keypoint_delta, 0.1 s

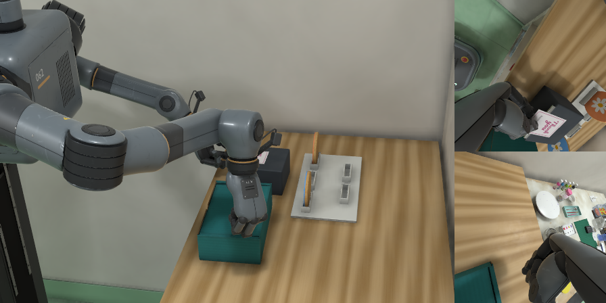R -7 846 1170, -30 89 34, 33 43 -84, 0, tips 23 43 81, 23 47 124, 6 44 75, -13 40 67. L -22 916 1589, 86 9 -49, 8 -100 -5, 0, tips 17 -39 124, 24 -52 125, 6 -53 124, -13 -40 66. Base. Camera 1781, -2 50 87, 100 4 0

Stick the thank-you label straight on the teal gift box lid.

R500500500t500501500i500501500m500501500r500500500 L500500500t502488496i499508497m500504498r500500497 B500500500
